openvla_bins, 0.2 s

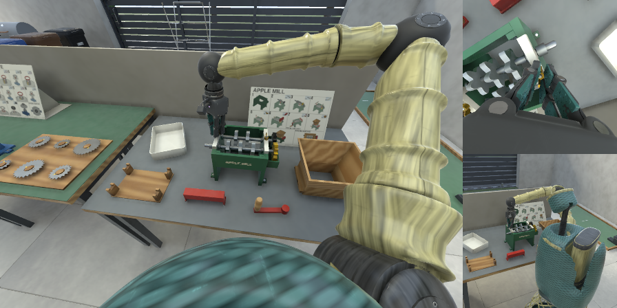R -57 -95 628, 0 70 71, -64 -55 54, 10. Base. Head -19 46. Camera 601, 0 -70 -72

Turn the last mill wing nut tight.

128 128 128 128 184 185 0 128 128 128 128 128
